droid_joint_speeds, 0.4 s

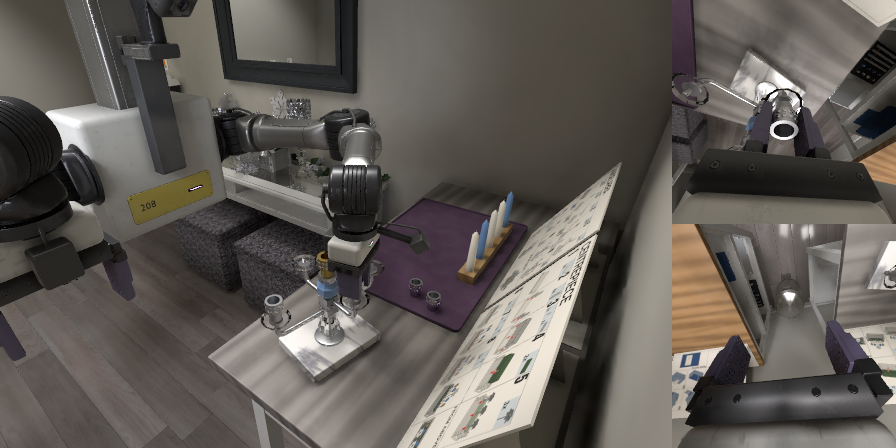R joints 110 57 -87 98 -76 108 -136, 500 -340 332, 0 0 -100, 0 100 0, 94. L joints 97 10 -93 67 -83 91 71, 612 10 199, 0 0 -100, 23 -97 0, 29. Torso joints 358. Base. Camera 905 -400 593, -55 68 -48, 79 62 -2

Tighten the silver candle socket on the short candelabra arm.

[0.00, 0.00, 0.00, 0.00, 0.00, 0.00, 0.00, 0.00, -0.04, 0.01, 0.07, 0.01, -0.06, 0.05, -2.05, 1.00, 0.000, 0.000, 0.000, 0.000]
